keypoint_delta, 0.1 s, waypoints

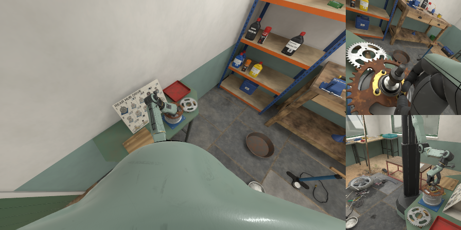R -14 827 538, 0 99 15, 100 0 -1, 3, tips 22 40 130, 25 70 131, 8 54 78, -13 51 69. Base. Head -3 58. Camera 973, 0 85 53, 100 0 0

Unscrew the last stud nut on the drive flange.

R492500503509500505514500486t500497500i500504500m500500502r500499501 B500500500 E501499
